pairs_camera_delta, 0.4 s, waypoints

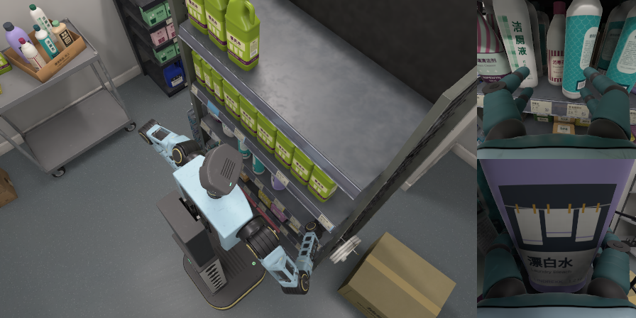R 517 208 1677, 77 -57 28, 63 67 -38, 112, tips 19 -67 131, 19 68 130, -19 67 130, -19 -67 131. L -77 -39 1789, 69 -64 33, 72 60 -35, 78, tips 19 47 131, 19 -47 132, -19 -47 131, -19 48 131. Base. Camera 1655, -3 -48 -88

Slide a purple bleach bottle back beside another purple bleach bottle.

R: position x=-23 y=+17 z=-9 thumb thumb_x=+0 thumb_y=-1 thumb_z=+0 index index_x=+0 index_y=-1 index_z=+1 middle middle_x=+0 middle_y=+0 middle_z=+0 ring ring_x=+0 ring_y=+0 ring_z=+0 | L: position x=+28 y=+29 z=-15 rotation rx=+0.0 ry=+0.9 rz=+1.9 grip=+1 thumb thumb_x=+0 thumb_y=+1 thumb_z=+0 index index_x=+0 index_y=+0 index_z=+0 middle middle_x=+0 middle_y=+0 middle_z=+0 ring ring_x=+0 ring_y=+0 ring_z=+0 | base forward=+0 left=+0 turn_left=+0.0
